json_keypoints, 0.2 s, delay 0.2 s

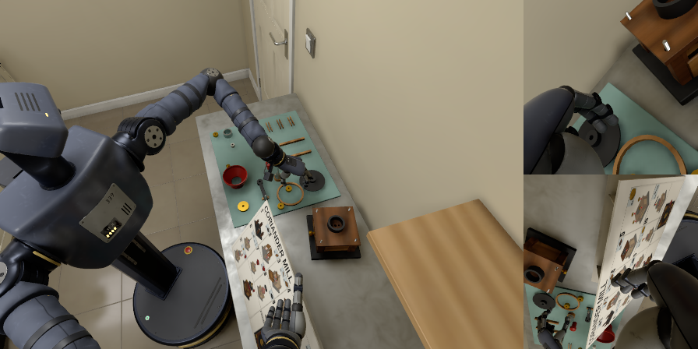R 623 8 375, -24 94 -24, 1 -24 -97, 96, tips 15 -12 123, 21 106 124, 4 106 125, -13 107 122, -28 104 102. L 465 434 100, 0 0 -100, -93 -37 0, 58, tips 15 -10 125, 24 -83 126, 6 -83 126, -10 -40 66, -21 -39 60. Base. Camera 660 -136 1019, -29 50 -82, 91 41 -7
{"right": {"points": [652.1, -104.8, 403.5, 622.4, 22.1, 431.0, 623.2, -6.3, 318.5], "thumb": [15.0, -12.0, 123.1], "index": [21.1, 105.7, 124.2], "middle": [3.9, 106.3, 125.3], "ring": [-12.5, 106.7, 121.6], "little": [-28.2, 104.4, 102.2]}, "left": {"points": [465.0, 433.7, 219.7, 429.4, 419.4, 99.5, 501.5, 448.0, 99.8], "thumb": [15.3, -10.3, 124.7], "index": [24.1, -82.7, 125.6], "middle": [6.0, -83.0, 125.6], "ring": [-9.8, -40.2, 66.0], "little": [-21.1, -38.8, 59.9]}, "base": [0.0, 0.0, 0.000]}

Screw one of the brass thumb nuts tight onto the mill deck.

{"right": {"points": [652.5, -104.7, 403.2, 622.9, 22.3, 430.7, 623.7, -6.2, 318.2], "thumb": [14.9, -12.0, 123.1], "ring": [-12.6, 106.7, 121.6]}, "left": {"points": [436.8, 449.7, 174.5, 401.8, 432.2, 54.7, 471.1, 466.4, 54.4], "thumb": [15.2, -10.6, 124.7], "index": [24.1, -83.6, 125.6], "middle": [6.0, -83.1, 125.6], "ring": [-9.9, -40.3, 65.4], "little": [-20.8, -38.7, 60.0]}}
